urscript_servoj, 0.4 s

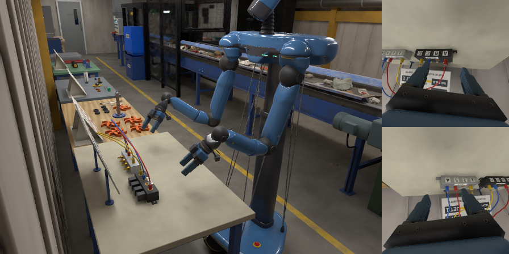R joints 36 7 115 31 -88 -38, 534 -401 148, 69 13 -71, -18 98 0, 75. L joints -6 11 109 17 -78 -20, 617 97 146, 62 -35 -71, 49 87 0, 75. Torso joints 701. Base. Camera 1264 1022 795, -55 -75 -37, -81 59 1
servoj([0.6234, 0.1195, 2.0112, 0.5377, -1.5360, -0.6586]) # right
rq_move(52) # right
servoj([-0.1047, 0.1994, 1.8944, 0.2892, -1.3580, -0.3577]) # left
rq_move(51) # left
set_torso([0.701])
set_base([0.000, 0.000, 0.0000])

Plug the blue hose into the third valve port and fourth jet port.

halt
